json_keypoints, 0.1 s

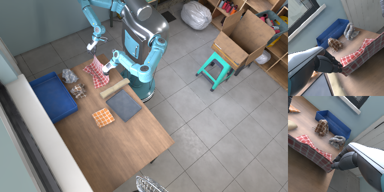R 431 -129 141, -9 9 -99, 99 -4 -9, 0, tips 13 43 125, 17 52 125, 3 49 125. L 441 91 140, -9 -8 -99, -99 4 9, 0, tips 17 -42 126, 26 -47 125, 5 -47 125. Base. Camera 932 908 1505, -39 -31 -87, -78 61 13
{"right": {"points": [441.6, -140.6, 260.4, 420.9, -128.9, 142.4, 440.8, -129.8, 140.5], "thumb": [12.6, 42.6, 125.0], "index": [17.1, 51.5, 125.4], "middle": [3.2, 49.4, 125.2]}, "left": {"points": [452.1, 101.5, 258.6, 430.8, 91.8, 140.5, 450.7, 91.0, 138.7], "thumb": [16.6, -41.7, 125.9], "index": [26.1, -47.1, 124.6], "middle": [4.7, -46.9, 125.4]}, "base": [0.0, 0.0, 0.000]}

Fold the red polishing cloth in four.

{"right": {"points": [437.2, -139.6, 273.0, 415.6, -128.8, 155.1, 435.5, -129.7, 153.0], "thumb": [17.5, 65.6, 115.6], "index": [19.2, 36.6, 119.0], "middle": [4.3, 43.4, 121.8]}, "left": {"points": [447.7, 102.0, 271.0, 425.4, 92.5, 153.1, 445.5, 91.7, 151.1], "thumb": [17.3, -66.7, 116.0], "index": [19.1, -35.9, 119.3], "middle": [5.1, -40.0, 121.5]}}
